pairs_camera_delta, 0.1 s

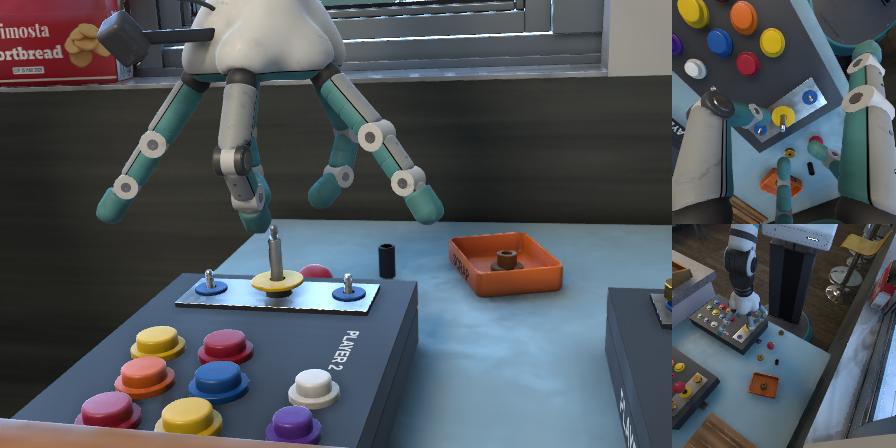R -41 -11 530, 4 97 25, 23 -25 94, 60, tips 0 -37 139, 104 -34 137, 22 31 139, -23 31 139, -108 -35 133. Base. Camera 1050, -5 -96 -28

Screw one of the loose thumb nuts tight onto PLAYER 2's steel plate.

position x=+0 y=-10 z=-3 rotation rx=+0.0 ry=+0.0 rz=+0.1 grip=-2 thumb thumb_x=+0 thumb_y=+0 thumb_z=-1 index index_x=+8 index_y=-2 index_z=-7 middle middle_x=-1 middle_y=-1 middle_z=-1 ring ring_x=+1 ring_y=-2 ring_z=-1 little little_x=-4 little_y=-2 little_z=-3 | base forward=+0 left=+0 turn_left=+0.0
